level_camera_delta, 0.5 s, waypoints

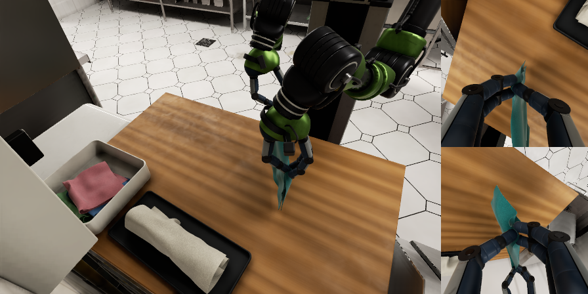R 113 441 569, 28 85 -45, 95 -29 5, 0, tips 0 -5 141, 12 7 143, -12 7 144. L 112 439 345, 16 97 -16, -97 18 14, 0, tips 0 5 141, 12 -5 144, -12 -6 144. Base. Camera 600, -5 72 69, 100 7 0

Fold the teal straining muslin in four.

R508503511499527464500t500515491i500487494m500487494 L444503521502532485500t500483490i500513494m500515493 B500501500
